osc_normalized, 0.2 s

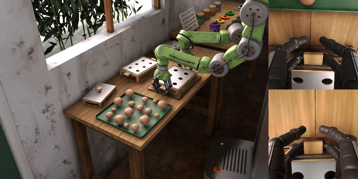R 430 -153 39, -5 -27 -96, -96 26 -2, 26, tips 18 -22 146, 18 20 146, -18 21 146, -18 -21 146. L 513 151 33, 3 0 -100, 97 -26 3, 23, tips 18 20 146, 18 -19 146, -18 -19 147, -18 19 146. Base. Camera 112 1525 960, 33 -78 -54, -93 -36 -5

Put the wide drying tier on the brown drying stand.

[-0.003, 0.000, 0.031, 0.007, 0.013, 0.000, 0.60, 0.000, 0.000, 0.000, 0.000, 0.000, 0.000, 0.000, 0.000, 0.000, 0.000, 0.000, 0.000, -0.002, 0.000, 0.037, -0.001, 0.021, 0.000, 0.64, 0.000, 0.000, 0.000, 0.000, 0.000, 0.000, 0.000, 0.000, 0.000, 0.000, 0.000, 0.000, 0.000, 0.000, 0.000]
